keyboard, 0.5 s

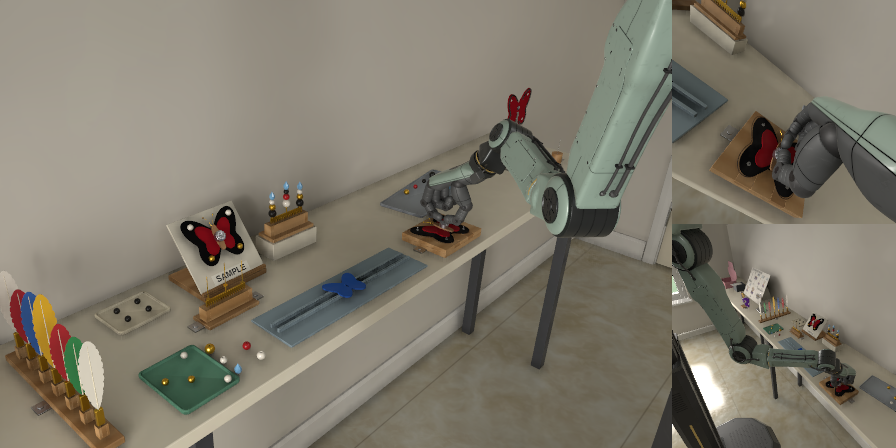R 266 656 1321, -1 100 1, -74 -1 67, 0, tips 23 43 126, 26 66 129, 8 52 85, -13 48 76. Base. Camera 694, 1 45 89, 100 -3 0

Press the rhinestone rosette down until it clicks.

> f13
